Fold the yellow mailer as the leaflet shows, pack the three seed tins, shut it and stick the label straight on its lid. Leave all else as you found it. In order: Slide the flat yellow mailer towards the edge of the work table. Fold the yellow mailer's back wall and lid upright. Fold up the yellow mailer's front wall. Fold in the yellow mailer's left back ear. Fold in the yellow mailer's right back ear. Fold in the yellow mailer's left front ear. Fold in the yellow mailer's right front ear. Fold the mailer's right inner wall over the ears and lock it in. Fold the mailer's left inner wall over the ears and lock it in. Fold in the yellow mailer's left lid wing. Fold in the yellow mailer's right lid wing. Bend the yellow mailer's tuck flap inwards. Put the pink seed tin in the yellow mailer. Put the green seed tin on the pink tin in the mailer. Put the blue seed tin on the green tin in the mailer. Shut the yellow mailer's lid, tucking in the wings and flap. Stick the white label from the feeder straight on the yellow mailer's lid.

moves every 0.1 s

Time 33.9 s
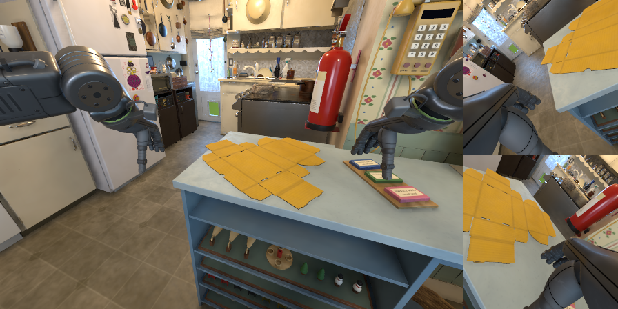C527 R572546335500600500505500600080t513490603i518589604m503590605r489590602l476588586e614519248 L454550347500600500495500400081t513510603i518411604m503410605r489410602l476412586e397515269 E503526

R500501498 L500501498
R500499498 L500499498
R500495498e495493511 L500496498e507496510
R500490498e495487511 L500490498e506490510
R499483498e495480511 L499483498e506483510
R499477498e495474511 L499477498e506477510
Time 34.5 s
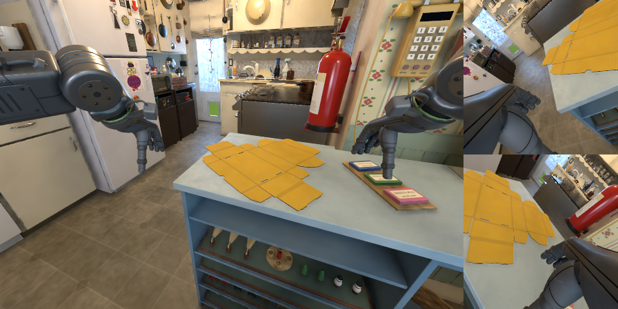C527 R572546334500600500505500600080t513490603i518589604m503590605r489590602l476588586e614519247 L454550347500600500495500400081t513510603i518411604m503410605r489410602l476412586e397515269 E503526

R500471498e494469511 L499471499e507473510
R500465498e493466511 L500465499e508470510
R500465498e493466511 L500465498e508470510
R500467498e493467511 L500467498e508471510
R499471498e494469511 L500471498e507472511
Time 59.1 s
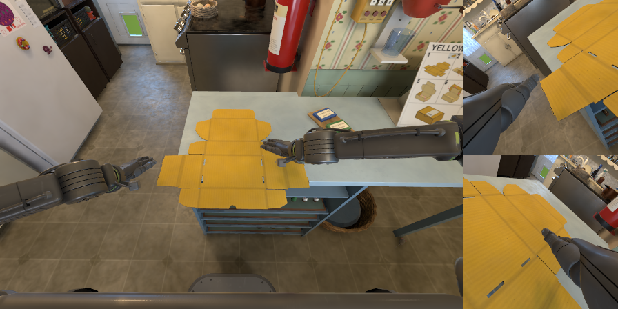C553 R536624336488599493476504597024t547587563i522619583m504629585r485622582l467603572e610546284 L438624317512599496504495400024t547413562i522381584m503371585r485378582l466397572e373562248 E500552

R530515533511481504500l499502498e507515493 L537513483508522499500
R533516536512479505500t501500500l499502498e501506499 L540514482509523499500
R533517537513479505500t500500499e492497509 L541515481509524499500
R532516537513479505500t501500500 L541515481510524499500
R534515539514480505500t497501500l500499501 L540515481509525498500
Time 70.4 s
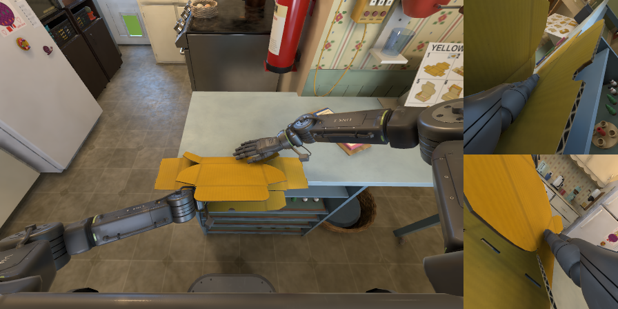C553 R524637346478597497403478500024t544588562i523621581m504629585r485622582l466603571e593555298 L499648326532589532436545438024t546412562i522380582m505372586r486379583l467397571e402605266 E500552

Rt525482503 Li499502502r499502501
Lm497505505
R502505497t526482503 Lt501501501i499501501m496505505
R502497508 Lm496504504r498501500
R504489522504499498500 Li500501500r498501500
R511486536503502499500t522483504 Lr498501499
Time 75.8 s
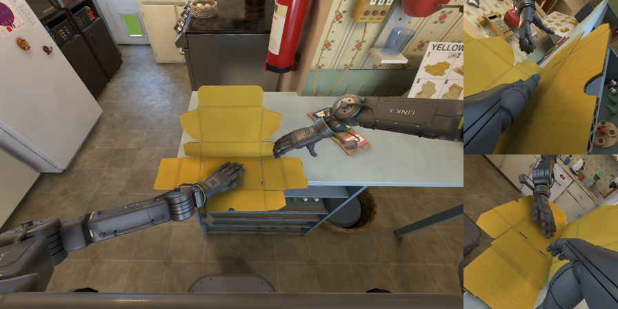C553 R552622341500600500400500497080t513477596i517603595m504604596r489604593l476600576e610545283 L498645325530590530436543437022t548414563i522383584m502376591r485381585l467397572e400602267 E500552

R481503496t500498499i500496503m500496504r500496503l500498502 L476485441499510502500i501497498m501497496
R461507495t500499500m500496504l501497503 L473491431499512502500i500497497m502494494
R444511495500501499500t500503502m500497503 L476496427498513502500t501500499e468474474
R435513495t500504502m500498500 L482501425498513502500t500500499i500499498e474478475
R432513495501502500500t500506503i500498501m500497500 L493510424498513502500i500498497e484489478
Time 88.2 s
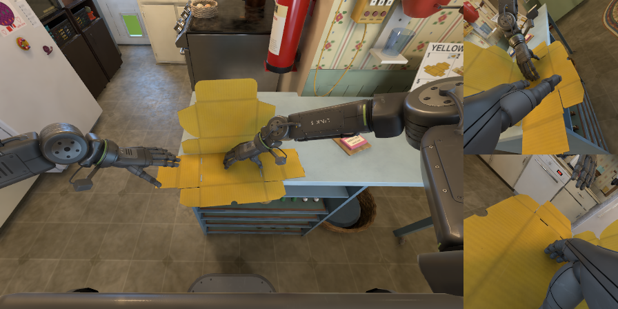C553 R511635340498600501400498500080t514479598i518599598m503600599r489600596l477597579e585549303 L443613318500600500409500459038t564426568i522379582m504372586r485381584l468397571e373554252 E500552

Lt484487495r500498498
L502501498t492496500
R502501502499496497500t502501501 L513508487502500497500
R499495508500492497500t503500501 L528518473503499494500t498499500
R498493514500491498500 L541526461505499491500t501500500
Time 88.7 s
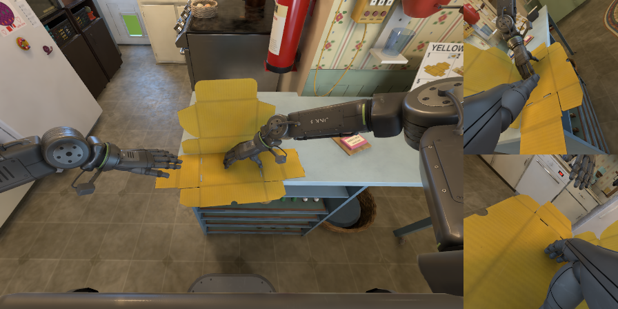C553 R511635340499600500400499498080t516480598i518599598m505598600r489600596l477597579e584550303 L446615315502600501409502459025t547413563i522379581m504371586r485379582l467397572e373555251 E500552

R499494517t499500500 L548530453506498489500
R500502514t497500500m501496501 L552531450506499488500
R500511508500499499500t497499500m498507498 L554532447506499487500t499500500
R501514502m497510497 L555532446506500486500
Rm498512497 L555532446506500486500
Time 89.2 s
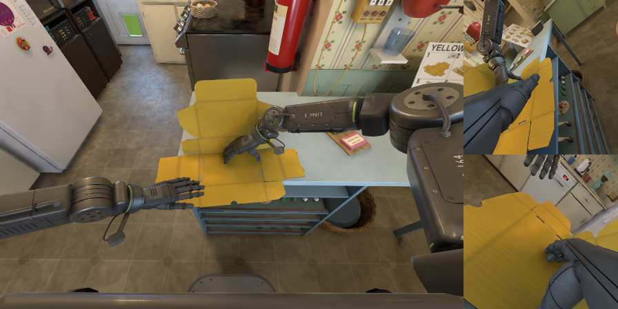C553 R510635346499600500400499492080t513480598i518599598m506592601r489600596l477597579e581553304 L464627299516598509411518457025t547413563i522379581m504371586r485379582l467397572e373561252 E500552

Rm497511498 L554532448506499486500
Rt497500500m497510499 L553532450506499486500
Rm496508499 L545533461505498489500
Rm497504500 L534535475503499493500e521549506
Rt497502500 L525536489
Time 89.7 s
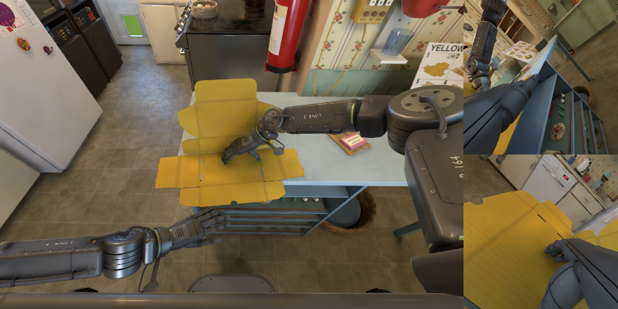C553 R510636346499600500400499492080t512478598i518599598m503604597r489600596l477597579e581554305 L483638283531594516416535458025t547413563i522379581m504371586r485379582l467397572e379582253 E500552

Rt498503500m499499501 L520538497
Rt499503500m499498502 L517538500
Ri499499500m499497503 L515538501
Rt500503501m499495503 L514538502
Rm499494503 L514538504
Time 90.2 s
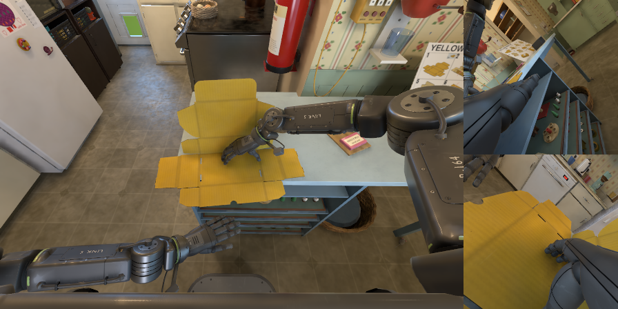C553 R510636346499600500400499492080t513479597i518599598m503605598r489600596l477597579e581554305 L489652282532593516416536458025t547413563i522379581m504371586r485379582l467397572e386594254 E500552

Rt500502501m500495502 L513537510
Rt500506503i500496502m500493502 L511534518
Rt500512506i500493503m501492503 L507525529
Rt500519507i500490504m501490503 L502513538
L500497534
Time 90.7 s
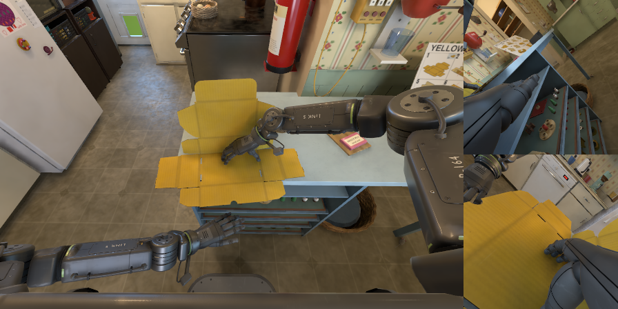C553 R510636346499600500400499492080t513480598i518597599m503604598r489600596l477597579e581554305 L493664290532593516416536458025t547413563i522379581m504371586r485379582l467397572e393601257 E500552

Rt500517506m500491503r500498501l500497502 L499484523
Rr500499500l499500500 L500473510
Rt500514505i499493503l500501499 L500465502e493477523
Rr500501499 L502460497500498500500e493477520
Rt500511504i500495502m500494503 L503458496500496500500
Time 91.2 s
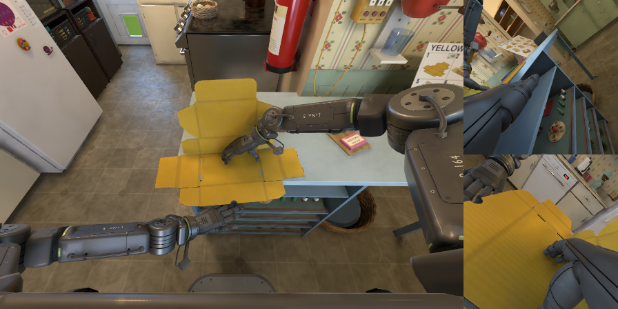C553 R510635346500600500400500492080t513482599i518596600m503601598r489599596l476597579e581553305 L493654296532593517417536458025t547413563i522379581m504371586r485379582l467397572e390594264 E500552

Rt500509503i500496501m500495502r500501500 L503458501499495501500
Rt500506502i500498500 L503460507499494501500
Rt500504501i500499500m500496501 L502464516499494502500
Rt500503502m500497502 L502470522499494503500
Rt500506503i500498501m500496502 L503478526500492502500
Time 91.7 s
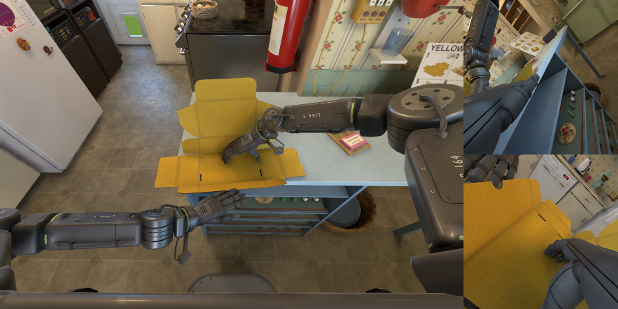C553 R510635346499600500400499492080t513481598i518597599m503601598r489600596l477597579e581553305 L493639299529594517420534451025t547413563i522379581m504371586r485379582l468400575e389588269 E500552

Rt500509504i500497502m500495503 L505485529500489502500l498498497
Rt500510504 L506492530500487501500
Rm501495502 L506498530500488500500l496495494
Rt500506503i500498501m501496502 L505503528501489500500l495494493
Rt500504501i500499500 L504506525501491500500l494493492
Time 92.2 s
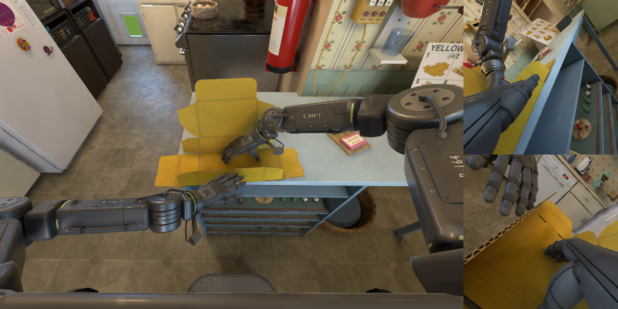C553 R510635346499600500400499492080t512482599i517596600m503601598r489600596l477597579e581553305 L495635310525595520427532440025t547413563i522379581m504371586r486379582l469399573e393589274 E500552

Rt500502501i500501500m501497502 L503508521501492500500
Rt500501500 L503509517500493500500l495498496
Ri500501500 L502512513r497499500l498500500e510503510
Rm501497501 L501516510
Rt501501500 L500520509r496500500l502502503
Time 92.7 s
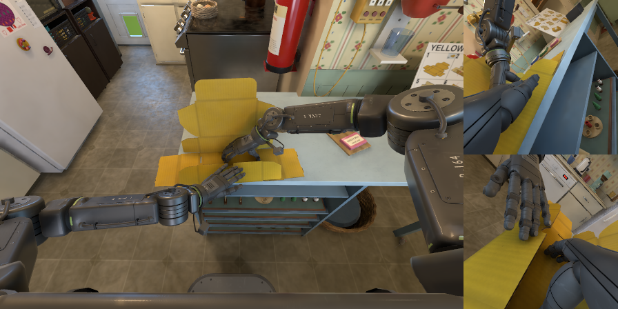C553 R510635346499600500400499492080t512481598i517597600m503602598r489600596l477597579e581554305 L496638317524594523432533435025t547413563i522379581m504371586r488378582l463394567e396592276 E500552

Rt501500500i501501499 L500522508499498501500r495502502
L500523508r495502502l502502503
L500524507l502502503
Rt501503502i500499500 L500522507r494504505l501503504
Rt502508503i500497501m502496502 L500518505495499502500m498502503r493505506l500505506
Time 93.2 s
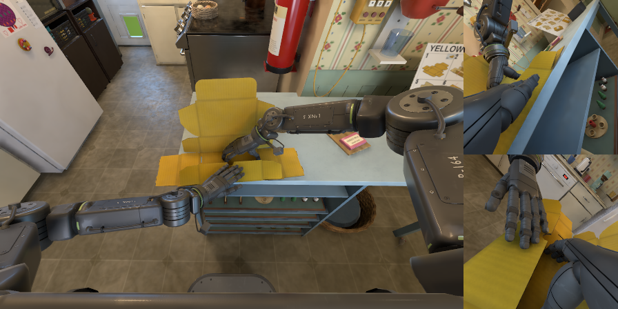C552 R510636347499600501400499492080t511480598i517598599m501601598r489600596l477597579e581554306 L496642320525593528433537436027t547413563i522379581m506368581r490373575l467392564e397595275 E500552

Rt502510504i500496502m502495503 Lm497502503r492507509l500506508
Rt502512505i500495503 Lm496504505r491508510l500508510
Rt502513505m502494503 Lm496505506r490508510l500509511
Rt502511504m502495502 Lm496505506r490509511l499510512
Rt502506502i500498500m502496502 Lm496505506r490510512l499510512
Rt502503502i501499500 Lm496505507r489512513l499511512
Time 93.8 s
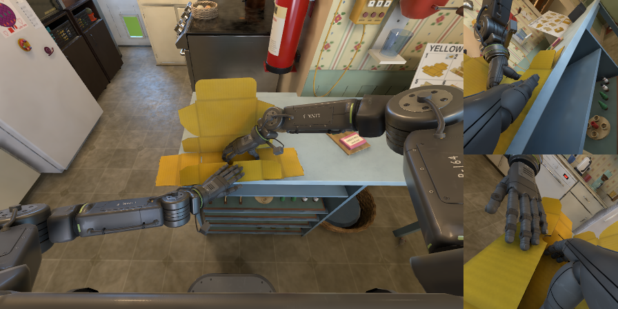C552 R510635347499600501400500492080t510483599i517597600m501601598r489600596l477597579e581554306 L496643321526592530433539437027t547413563i522379581m505368582r489374576l466393566e397595274 E500552

Rt502501501i501500500m502497502 Lm496506507
Lm496506507r489513513
Rt502502501 Lm496507507r488513512
Rt502501500i500500499 Lm497506506r488513512l500510510
Lm497506507r487513512l501510510
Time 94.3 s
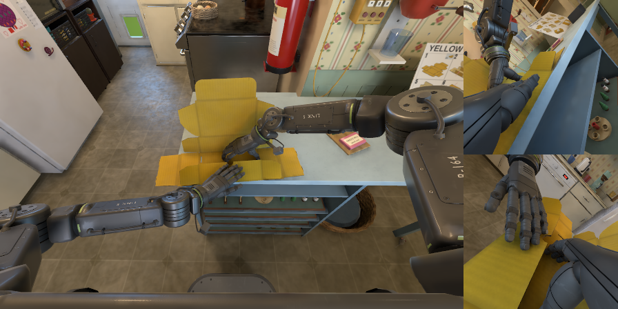C552 R510636347499600501400499492080t510481598i517597599m501602598r489600596l477597579e581554306 L496642321526592530432540438026t547413563i522379581m503370585r487376579l465395569e397595275 E500552

Rt502500500m502498501 Lm497506507r487513512l501510510
Rt502503502i500499501m502497502 Lr487514512l501510510
Rt502508503i500497502m502495502 Lm497505505r487514513l501510510
Rt502513505i500495503m502494503 Lm498505505r487515513l502510511
Rt502511504
Rt503509503i500497501m502495502 Lm498506506r487516514l502512512
Rt503505503i500498501 Lr487517514l502511511
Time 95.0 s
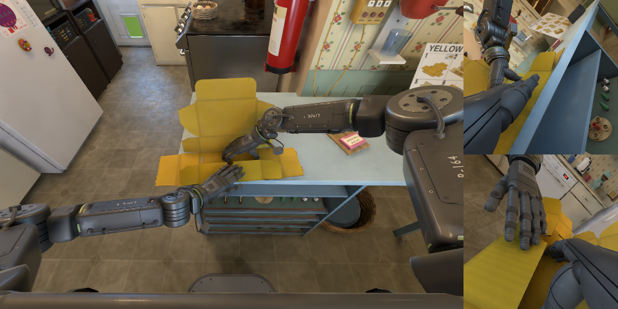C552 R510635348499600501400499492080t510483599i517596600m501602598r489600596l477597579e580554306 L496642321526592531432540438025t547413563i522379581m503371586r486377580l465396571e397595275 E500552

Rt503503502i500499500m502496502 Lm499506506
Rt502502501i501500500 Lr487517514l503510510
Rt502502501m502497502 Lr486518514
Ri500501500
Rt502501501
Lm499505505r486518514l503510509
Rt502501500m502497501 Lr486519514
Rt502500500 Ll503511509
Ri500501499 Lm500504505
Lr485519515l502511509
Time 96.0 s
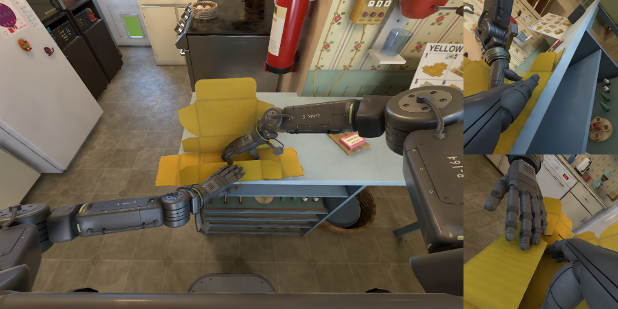C552 R510636347499600501400499492080t510480598i517598599m501602598r489600596l477597579e580554306 L496642321526591531432540438025t547413563i522379581m503372586r486378581l467398572e397595275 E500552

Rt502501501 Lm500504504r485520515l502512510
Rt502504502i500499501m502497502 Lm500505505
Rt502508503i500497502m502496503 L498517502m500504504
Rt502509503i500496501 L498505499m500503503
Rt502506502i500497501 L498490494
Rt502504502i500499501m502496502 L496483488488502505500m501503503l501510509
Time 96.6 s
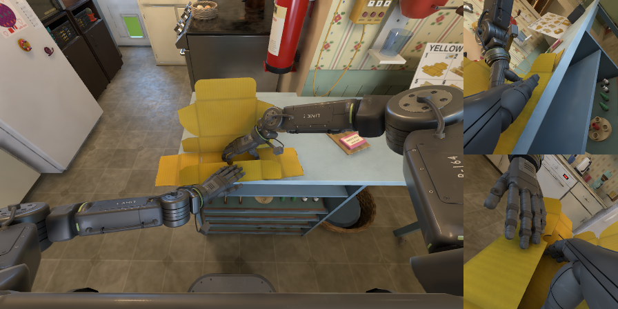C552 R510635347499600501400499492080t510482599i517596599m502602598r489600596l477597579e580554306 L496640320525592530432539438024t547413563i522379581m503374589r484380584l469402576e396594275 E500552

R501508498t502504502i500499501 L492481481488508506500m501499499l500506505
L490481470489513508500m501497497r492516510l499499499
Rt501502501i500500499 L489481461490517508500m500497496r497514509l498492493e486458514
Rt501502501 L480476460490517509500r500508505l498491492
Rt501501500i500501499m501497501 L467469465491516510500m500499499r500498499l500494495
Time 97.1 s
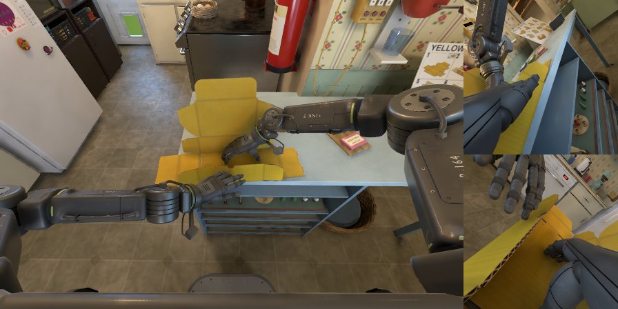C553 R510635346499600500400499492080t512481598i518596599m503601598r489600596l477597579e581554304 L492632309520597516420525446025t547413563i522379581m504372586r474399597l466402576e391582277 E500552

Rt501503501 L453466477492513510500r502491495l501497497
Rt501508503i500498501m501496502 L445467490493510510500r508485490l500498498
Rt501512505i499496502m501494503 L441472505494506508500r509486490
Rt501514505i499493503m501493503r500493504l500494505 L439478518494502507500r507490492l500498499
Rt501514505 L437481526495499506500r505495495l500499499
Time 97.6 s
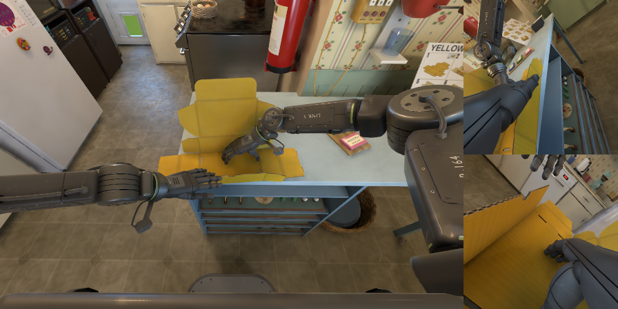C553 R510636346499600500400499492080t512481598i518596599m503602598r489599597l477596580e581554305 L472620306509599506411511455025t547413563i522379581m504371586r483381585l467397572e378560267 E500552

Rt501513505i500494503m501493503 L435483531495498506500
Rt501512504 L435484532496498506500r501498497l500499499
Rt501511504i500495502 L436485532496498506500l499498498
Rt501508503i500497501m501495502 L450488524
Rt501506503i500498501 L469492515498499503500l500499498
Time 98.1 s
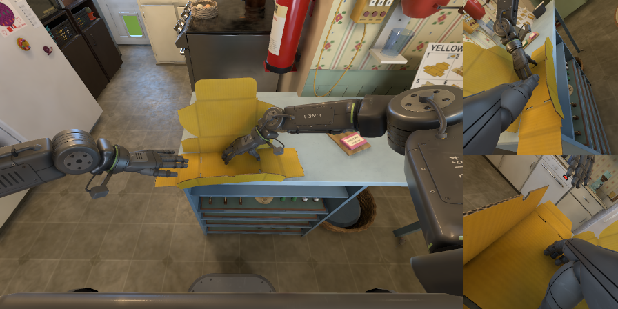C553 R510635346499600500400499492080t512481598i518596600m503601598r489595599l477591584e581554304 L448614318501600501412502452025t547413563i522379581m504371586r485381585l466396571e373554254 E500552

Rt501504501i500499500m501496502 Lr500501500l500499499
Rt501503501 Lr500498497l500501500
Rt501502501i500501500m501497502 Ll500501501
Rt501501500
hold
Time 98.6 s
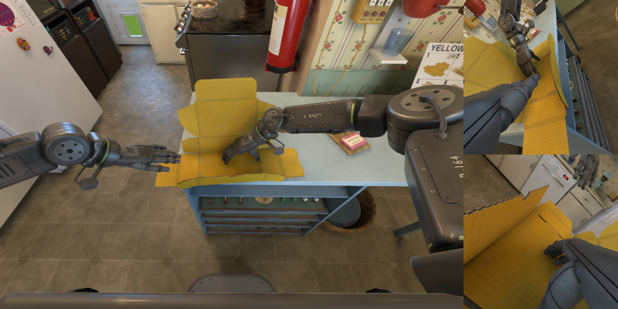C553 R510635346499600501400499492080t512481598i518597600m503601598r489596599l477591584e581554304 L444613319500600500412500452025t547413563i522379581m504371586r485381586l466397571e373554253 E500552

Rt501500500
Lt502500500r500499499
Lt517513505i499502502m500502501r500499498
Lt525539518i497506505m500505503r501501500l501500500
Lt512568531i496509507m500513505r502504501l504499499
Lt478585529i497508506m500512503r503506501l506498499
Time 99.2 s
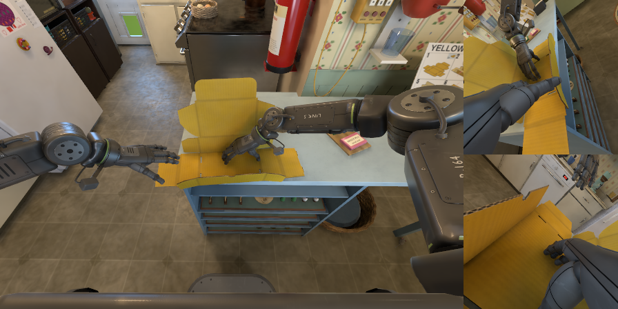C553 R510635346499600501400499492080t512481598i518597600m503601598r489595599l477591584e581554304 L444613319500600500412500452054t570448581i519385587m504378590r487383588l468397571e373554253 E500552

Lt444581510m500511501r503508503l506498498
Lt450550498i499502501r502502499l504499499
Lt472526490r501500499
Lt490510493
Lt497505495
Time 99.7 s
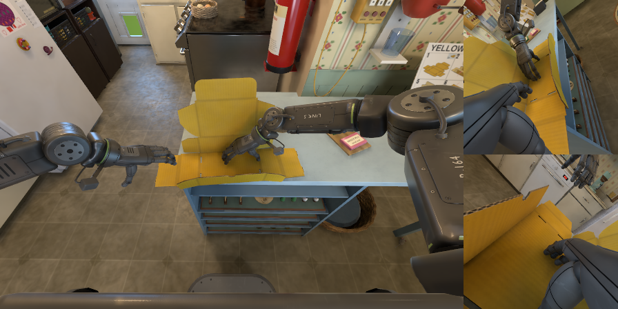C553 R510635346499600501400499492080t512481598i518597600m503601598r489595599l477591584e581554304 L444613319500600500412500452081t515530592i518390590m504389591r490389588l474395570e373554253 E500552

Lt495502498
R501503498 Lt499501499
R501495500 Lt500500499
R495491495 Lt501500499
R486492485500499499500i500502499m500499501r500505497l500506495
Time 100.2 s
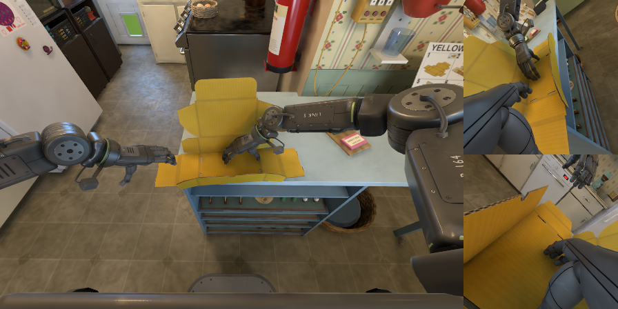C553 R510635346499600500400499492080t513481598i518597600m503599600r489594600l477591584e581553304 L444613319500600500412500452081t513531589i518390590m504389591r490389588l474395570e373554253 E500552

R477495474500497499500t500499499i500502498r500506496l500505496
R471500467m500501499l500505496
R474502462500497500500i500501499
R484502457
R494501458
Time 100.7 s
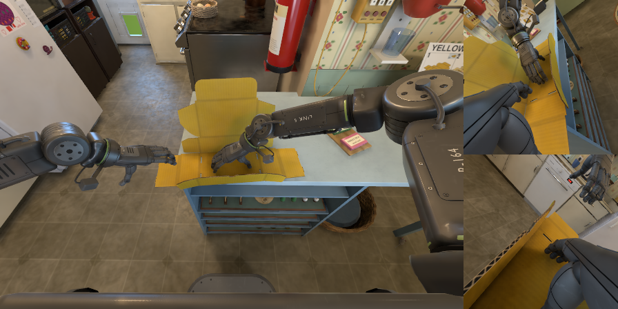C553 R501634335500600500401500489080t513480597i518599598m503600599r489600596l476597579e577548305 L444613319500600500412500452081t513531589i518390590m504389591r490389588l474395570e373554253 E500552

R500500466
R501501477
R501501484500502500500 L501501498
R499501488500503500500
R499500489500505499500
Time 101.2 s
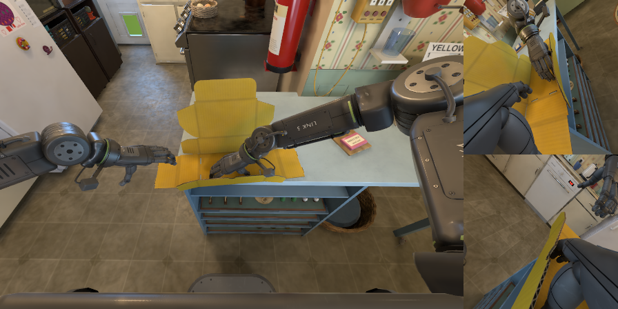C553 R500634326500600500400500490080t513480597i518599598m503600599r489600596l476597579e577543305 L444613319500600500412500452081t513531589i518390590m504389591r490389588l474395570e373554253 E500552

R499500489500505499500
R499500489500505500500
R499501490500504500500
R499501492500503500500
Rt501500500
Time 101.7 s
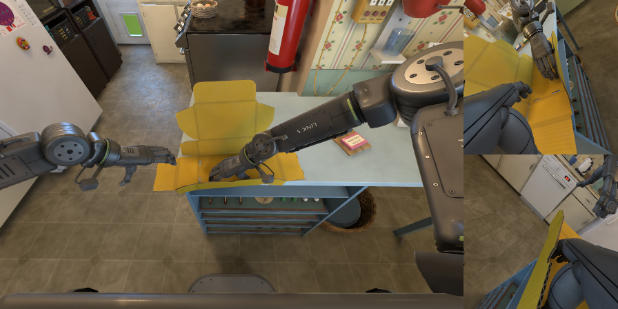C553 R500634323500600500400500496080t513480597i518599598m503600599r489600596l476597579e575539305 L444613319500600500412500452081t513531589i518390590m504389591r490389588l474395570e373554253 E500552

R499501495501501500500t502499500
R500500504
R500500519
R506499528500501500500t499500500
R517498529500502500500
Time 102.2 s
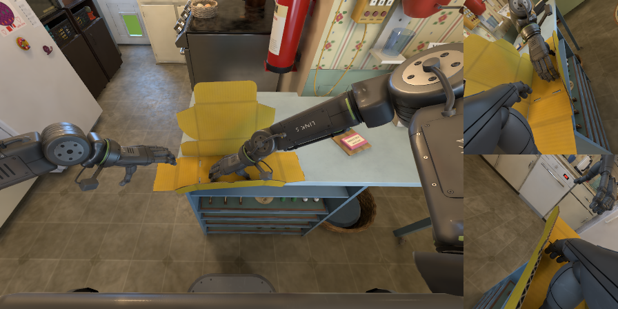C553 R500634327500600500400500497080t514479597i518599598m503600599r489600596l476597579e575540305 L444613319500600500412500452081t513531589i518390590m504389591r490389588l474395570e373554253 E500552

R527496524500503500500
R534495520501504500500
R531496520
R521500525
R511507524500501500500
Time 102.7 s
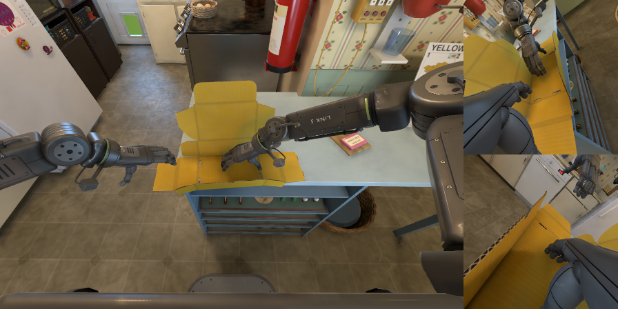C553 R510632337500600500400500501080t513479597i518599598m503600599r489600596l476597579e584544303 L444613319500600500412500452081t513531589i518390590m504389591r490389588l474395570e373554253 E500552

R504515517
R502518507
hold
hold
hold
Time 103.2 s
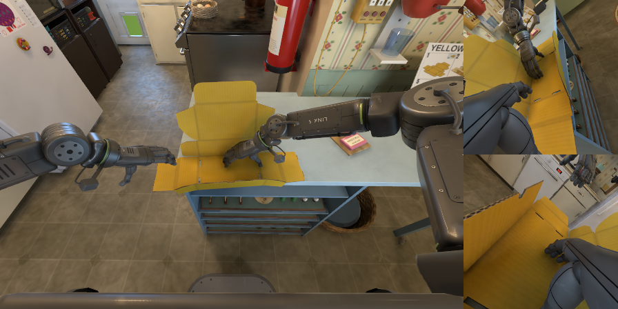C553 R511636342499600500400499501080t513479597i518599598m504601598r489600596l476597579e583550303 L444613319500600500412500452081t513531589i518390590m504389591r490389588l474395570e373554253 E500552

Rm499498502
Rt500501501m499498503
R501507498m499497503
R500504498500500495500 L496506489t500495504i500505504m500505504r500506505l501503504
R499500498500500488500 L488517472
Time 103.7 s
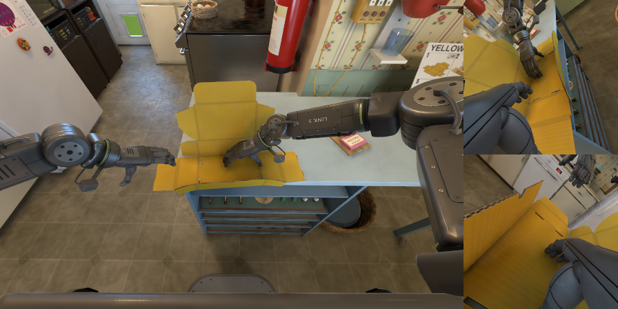C553 R511635342499600500400499501080t513479598i518599598m504601598r489600596l476597579e583550303 L443614318500600500412500452081t513529591i518393592m504392593r490392590l475396571e373554253 E500552

R499498498500500485500m498497503 L479527455t500496504i500504504m500505504r500506504
R499498498 L473533444500501500500i500504503m500505504r500506504l501504504
Rm498496504 L475542447i500505504m500505504l501504505
R501503498500500494500m498497503 L484553460t500499502
L492556477t500497502
